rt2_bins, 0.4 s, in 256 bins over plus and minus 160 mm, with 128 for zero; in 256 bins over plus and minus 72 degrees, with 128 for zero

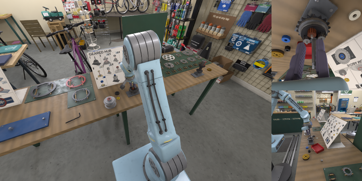R 572 -63 106, 16 -15 -98, 70 71 0, 21. Camera 14 151 641, 65 -29 -71, -41 -91 0

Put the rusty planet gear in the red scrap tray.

0 128 128 114 128 128 128 181
